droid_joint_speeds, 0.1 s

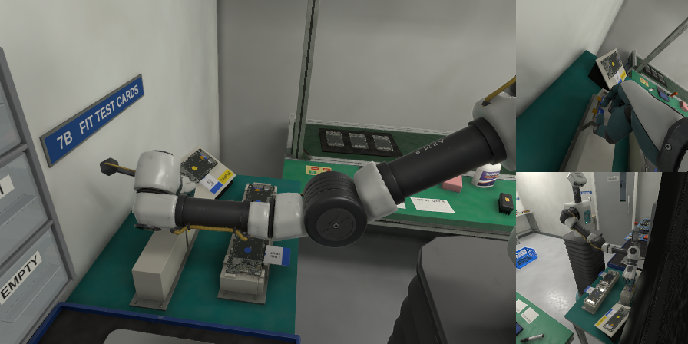R joints 49 -5 41 -46 -85 97, 631 -301 91, 15 -8 -99, 2 -100 8, 7, tips 18 31 106, 18 62 108, 6 44 75, -10 40 66, -22 39 60. Torso joints 418. Base. Camera 342 310 594, 11 -85 -51, -99 -16 4

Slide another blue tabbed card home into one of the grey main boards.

[0.20, 0.00, -0.48, -0.01, 0.19, 0.21, 0.93, 0.000, 0.000, 0.000, 0.000, 0.000, 0.000, 0.000, 0.000, 0.000, 0.000, 0.000, 0.000, 0.000, 0.000, 0.000, 0.000, 0.000, 0.000, 0.00]
